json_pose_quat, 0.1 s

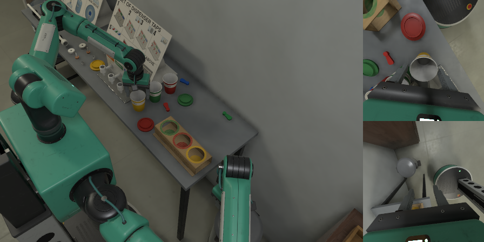R 404 -397 200, 0 1 -100, -100 0 0, 51. L 479 241 87, 1 0 -100, -70 71 0, 81. Base. Camera -11 -630 1189, 40 46 -79, 78 -62 4
{"right": {"position": [0.404, -0.397, 0.200], "rotation": [0.004, -0.708, 0.706, 0.001], "gripper": 0.051}, "left": {"position": [0.479, 0.241, 0.087], "rotation": [0.005, -0.380, 0.925, 0.000], "gripper": 0.081}, "base": [0.000, 0.000, 0.000]}

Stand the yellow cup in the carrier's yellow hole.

{"right": {"rotation": [0.005, -0.708, 0.706, 0.000]}, "left": {"position": [0.479, 0.242, 0.074], "rotation": [0.004, -0.380, 0.925, 0.000], "gripper": 0.078}}
